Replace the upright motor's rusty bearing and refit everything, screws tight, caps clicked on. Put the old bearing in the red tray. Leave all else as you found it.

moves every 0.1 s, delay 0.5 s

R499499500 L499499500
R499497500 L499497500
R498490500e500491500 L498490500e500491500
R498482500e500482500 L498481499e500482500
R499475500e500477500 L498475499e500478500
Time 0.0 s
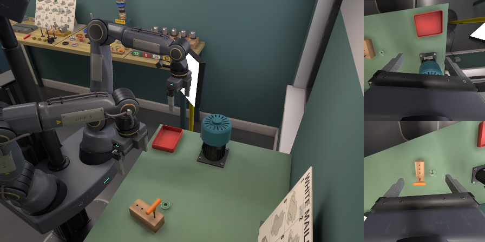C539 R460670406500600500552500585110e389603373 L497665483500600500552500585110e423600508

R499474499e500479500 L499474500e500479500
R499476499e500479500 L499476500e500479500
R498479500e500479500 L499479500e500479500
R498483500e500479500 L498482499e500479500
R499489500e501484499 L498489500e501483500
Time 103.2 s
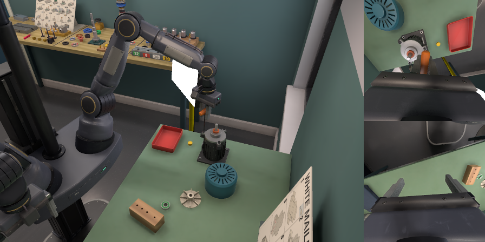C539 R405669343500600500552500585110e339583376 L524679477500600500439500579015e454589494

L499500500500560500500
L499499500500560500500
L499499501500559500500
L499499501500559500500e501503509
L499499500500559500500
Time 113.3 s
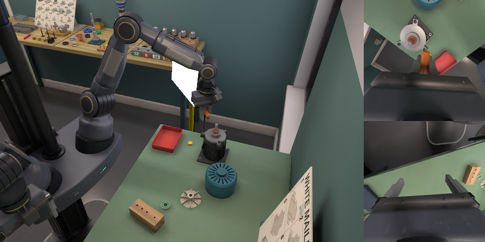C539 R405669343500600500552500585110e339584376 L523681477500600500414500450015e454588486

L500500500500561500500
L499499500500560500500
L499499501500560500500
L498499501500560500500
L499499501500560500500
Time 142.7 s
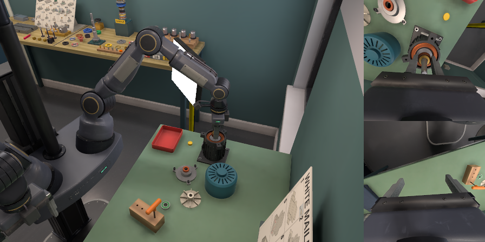C539 R405669343500600500552500585110e339584376 L536700473500600503507497600034e471601488

L499492500497500499500
L499492501508500499500
L499492500502500500500
L499492499492500500500
L499492500498500500500
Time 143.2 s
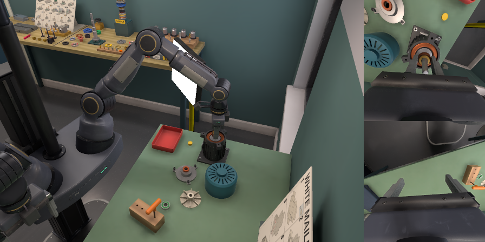C539 R405669343500600500552500585110e338584376 L536700473499600500507500600034e470601491

L499492501509500499500
L499492500506500499500
L499492500498500500500
L499492500495500500500
hold
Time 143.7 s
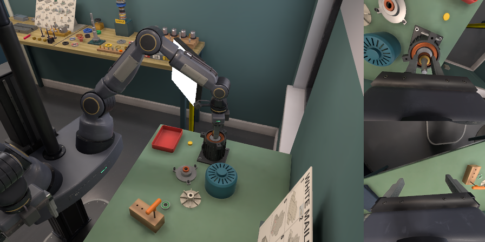C539 R405669343500600500552500585110e338584376 L536699473499600497506504600034e470601491

hold
L499492500496500500500
L499492500494500500500
L499491500502500499500
L499491501510500499500
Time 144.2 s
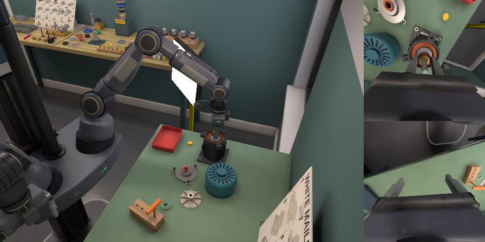C539 R405669343500600500552500585110e338584376 L536699473500600500506500600034e470601490

L499491500502500500500
L499491500492500500500
L499491500498500499500
L499491501508500499500
L499491500502500500500
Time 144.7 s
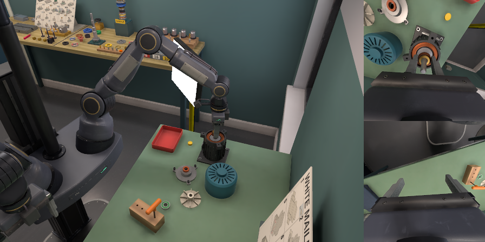C539 R405669344500600500552500585110e338584376 L536699473500600498506502600034e470600491

L499491499492500500500
L499491500498500499500
L499491501508500499500
L499491500502500500500
L499492499492500500500
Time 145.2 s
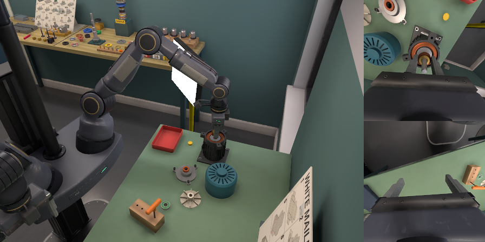C539 R405669343500600500552500585110e338584376 L536699473500600504507496600034e470600489

L499492500498500499500
L499492501508500499500
L499492500502500499500
L499492500491500500500
L499492500497500500500
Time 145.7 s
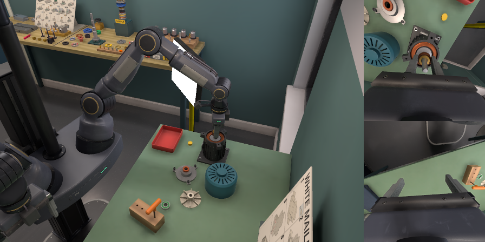C539 R405669343500600500552500585110e339584376 L536698473499600500506500600034e470600491

L499492501508500499500
L499492500503501499500
L499492499492500500500
L499492500498500500500
L499492501508500499500
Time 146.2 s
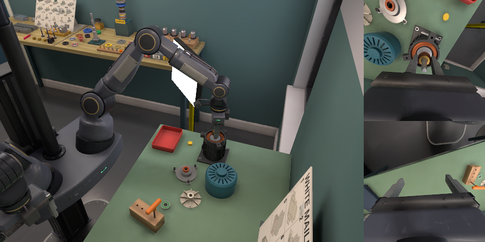C539 R405669343500600500552500585110e338584376 L536698473499600496506504600034e470600491

L499492500502500499500
L499492500491500500500
L499492500497500500500
L499492501508500499500
L499492500503500499500
